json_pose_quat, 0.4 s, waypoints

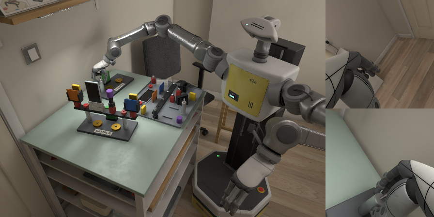R 555 -742 98, 0 0 -100, 84 -54 0, 24, tips 15 30 134, 25 70 136, 7 70 136, -10 43 71. L 604 338 233, 0 0 -100, -100 0 0, 104, tips 9 10 133, 25 -112 135, 6 -113 135, -11 -113 131. Base. Camera 1037 518 872, -49 -63 -61, -79 61 0
{"right": {"position": [0.555, -0.742, 0.098], "rotation": [0.001, 0.877, 0.480, 0.000], "gripper": 0.024, "thumb": [0.015, 0.030, 0.134], "index": [0.025, 0.070, 0.136], "middle": [0.007, 0.070, 0.136], "ring": [-0.010, 0.043, 0.071]}, "left": {"position": [0.604, 0.338, 0.233], "rotation": [0.000, 0.707, -0.707, -0.002], "gripper": 0.104, "thumb": [0.009, 0.010, 0.133], "index": [0.025, -0.112, 0.135], "middle": [0.006, -0.113, 0.135], "ring": [-0.011, -0.113, 0.131]}, "base": [0.000, 0.000, 0.000]}

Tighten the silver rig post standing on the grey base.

{"right": {"rotation": [0.001, 0.878, 0.479, 0.000], "gripper": 0.003, "thumb": [0.018, 0.061, 0.123], "index": [0.023, 0.052, 0.130], "middle": [0.006, 0.054, 0.129], "ring": [-0.010, 0.043, 0.068]}, "left": {"rotation": [0.001, 0.707, -0.707, -0.001]}}
